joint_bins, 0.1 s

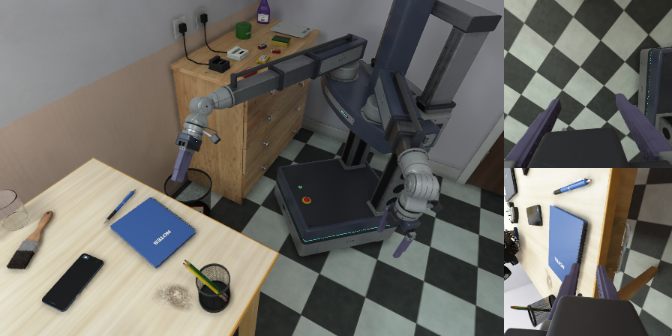R joints -26 162 195 27 -49 57, 833 308 814, 43 60 -68, -47 -49 -73, 24. L joints 67 47 44 0 -90 -67, 244 623 736, 0 0 -100, 0 -100 0, 80. Torso joints 486. Camera 798 1034 1523, -20 -70 -69, -97 24 4

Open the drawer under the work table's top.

128 128 128 128 128 128 78 128 128 128 128 128 128 255 125
